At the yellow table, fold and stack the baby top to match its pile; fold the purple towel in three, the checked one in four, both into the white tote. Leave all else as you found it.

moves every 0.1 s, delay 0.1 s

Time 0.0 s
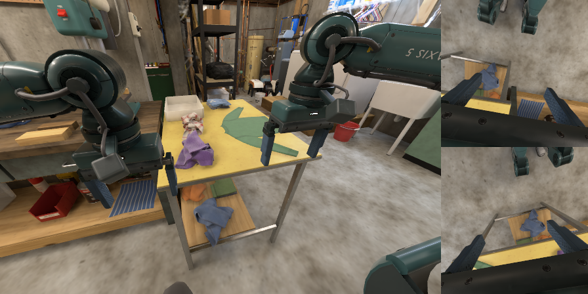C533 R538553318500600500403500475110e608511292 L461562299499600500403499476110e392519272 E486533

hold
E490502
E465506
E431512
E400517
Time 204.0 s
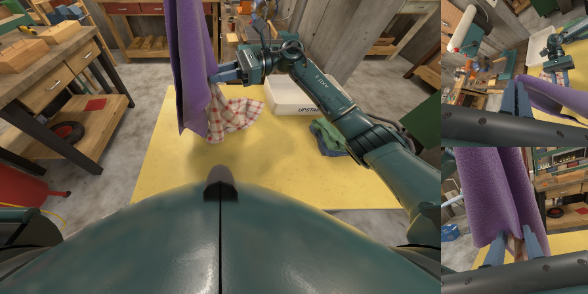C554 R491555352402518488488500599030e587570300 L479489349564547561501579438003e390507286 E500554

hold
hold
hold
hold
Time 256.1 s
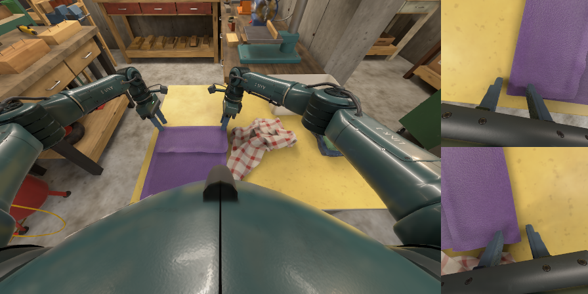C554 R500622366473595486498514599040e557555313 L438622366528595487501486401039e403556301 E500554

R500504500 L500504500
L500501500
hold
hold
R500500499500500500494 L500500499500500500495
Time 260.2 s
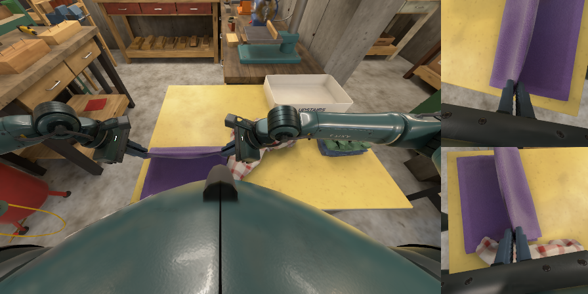C554 R501603316443580519498475597007e607554294 L438604316537590524502525403006e366542251 E500554

R501512474501500501500e505510492 L501512475501500500500
R501513475501500501500e502509493 L500512475
R500513475 L500513475501500500500
R500514476 L501513476
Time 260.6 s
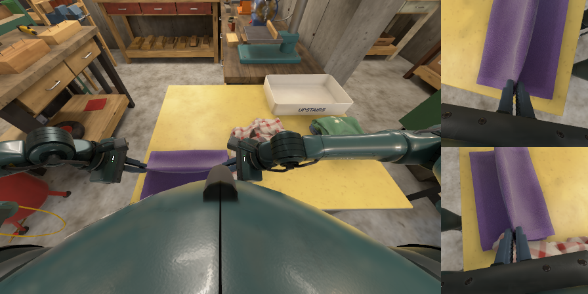C554 R502608305441578521498473596007e609559290 L438609305537589526502527404006e365539243 E500554

R500515476 L501514476
R500515477 L500515477
R500515477 L500515478
R500511483501500500500 L500511483
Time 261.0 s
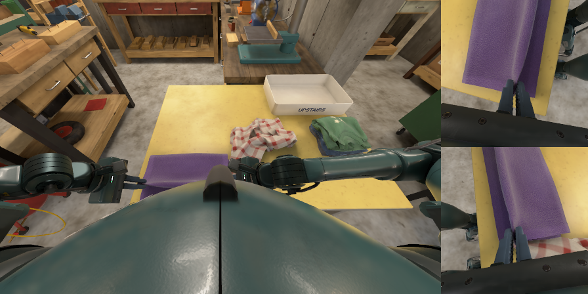C554 R502615295441578521498473596007e609566287 L439615295537589526502527404006e365537237 E500554

R500508488 L501508488
hold
R500502498 L500501498
hold
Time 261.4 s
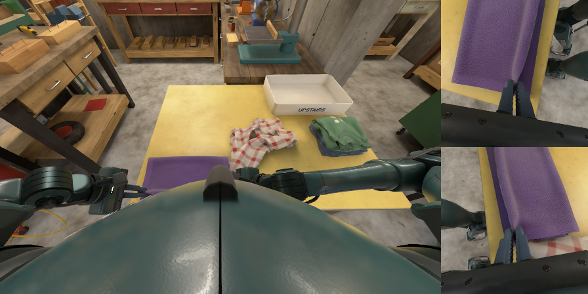C554 R502618291441578522498472596007e609570284 L439618291537589526502527404006e365536235 E500554

L500500500
hold
hold
L500500501
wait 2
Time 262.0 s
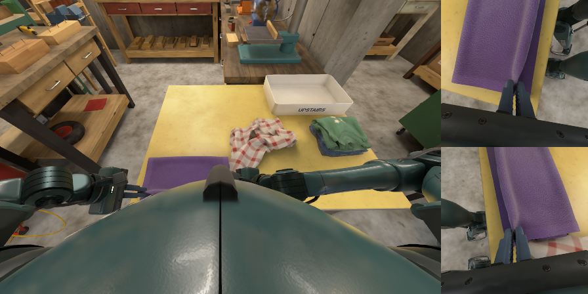C554 R502618291441578521498472596007e609570284 L439618291537589526502527404006e365536235 E500554

hold
R500500500496500500500 L499501499497500500500
R500500500492500500511 L499501498493500499512
R500499499493500500500 L500499498493500499500
R500498496494500500520 L501497497494500500516
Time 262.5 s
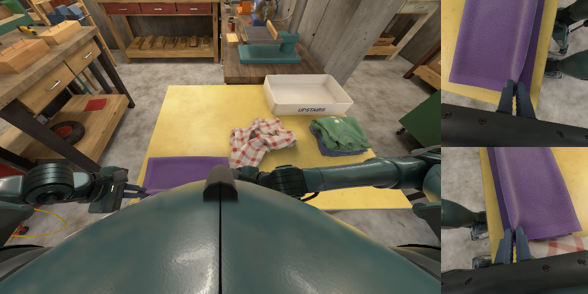C554 R502618291441579517498478598009e609569285 L439619291537590521502522403012e365536236 E500554

R500497494494500500500 L500498496494500500500
R500497495494500500500 L499498496494500500500
R501497495494500500500e501492504 L499498497495500500500
R502496495494500500500 L499498497496500500500
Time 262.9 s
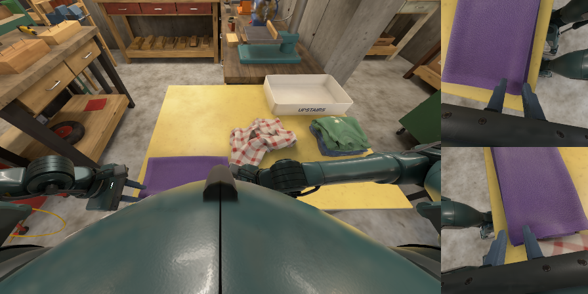C554 R502617289441580509498487599029e609567286 L439618289538592513502513401028e365537237 E500554

R503490495491500500500 L498496496495500500500
R505482497488500499505 L497494496494500500503
R507472506490500495500 L497492497493500500500
R508464515493500491504 L497490498493500501503
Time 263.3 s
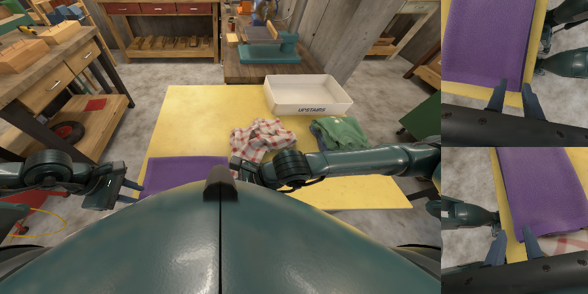C554 R503612287442581499498500600033e610561288 L438616287538592506502505400029e365537238 E500554

R509465519494501490500 L496488500494500502500
R510469520496504491500 L496485502495500504500
R512476518499509492500 L496481506496501505500
R514481517501513493500 L495479509497501505503
